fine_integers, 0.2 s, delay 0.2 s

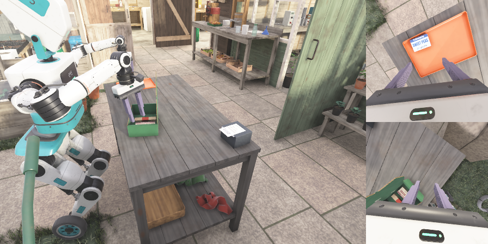R 479 -239 202, 13 0 -99, -76 -64 -10, 49. L 331 579 119, 0 8 -100, 100 -1 0, 103. Base. Camera 581 -1070 689, 11 84 -54, 99 -13 1
47910,-23913,20175,-27891,13024,-1875,4864,33125,57895,11929,-21944,-21686,-822,10251,0,0,0

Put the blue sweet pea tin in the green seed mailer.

47916,-23922,20141,-27899,13029,-1878,4864,31320,65096,8819,-19545,-23725,-807,10651,-5,7,5
